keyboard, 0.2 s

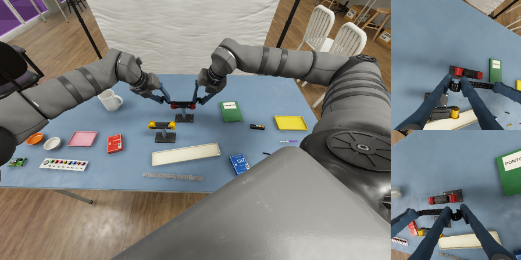R 17 470 514, -33 92 24, 94 34 -1, 22. L -141 469 518, 32 87 39, 94 -33 -3, 20. Camera 637, 0 81 59, 100 0 0

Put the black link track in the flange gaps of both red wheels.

R> x4 L> x1
